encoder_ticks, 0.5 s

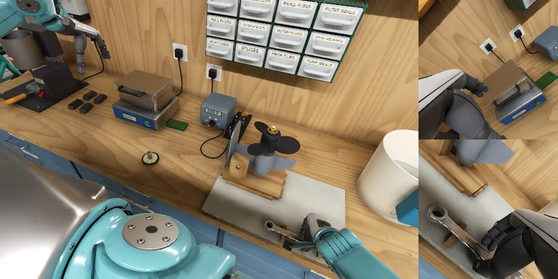R joints 62 106 -98 115 42 -19 52, 320 -520 33, 0 0 -100, 99 -13 0, 27, tips 15 26 125, 21 68 126, 4 68 125. L joints 97 43 -63 105 66 -98 55, 521 200 341, 0 0 -100, -100 0 0, 96, tips 15 12 123, 21 -106 124, 4 -106 125. Torso joints 364. Base. Camera 1 -316 643, 70 19 -69, 29 -96 4
2757,3252,929,3355,2526,1836,2643,27,15,26,125,21,68,126,4,68,125,3149,2534,1336,3247,2801,931,2672,96,15,12,123,21,-106,124,4,-106,125,364,0,0,2048

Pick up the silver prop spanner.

2757,3252,929,3355,2526,1836,2643,1,15,32,124,21,59,125,5,60,125,3149,2534,1336,3247,2801,931,2672,96,15,12,123,21,-106,124,4,-106,125,364,0,0,2048
